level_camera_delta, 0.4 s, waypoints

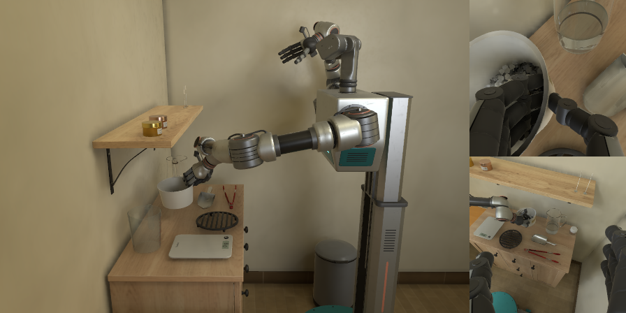R 261 9 1818, -82 53 -20, -32 -13 94, 126, tips 0 -75 145, 23 74 147, 0 74 147, -23 74 147. L -200 540 1563, -56 73 39, 74 23 62, 0, tips 0 7 141, 23 -12 146, 0 -8 145, -23 -8 145. Base. Camera 677, 0 26 97, 100 1 0

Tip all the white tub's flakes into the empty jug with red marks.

R501500499500500500500 L543465436513494495500t500479488i500518492m500512495r500510496 B500500500
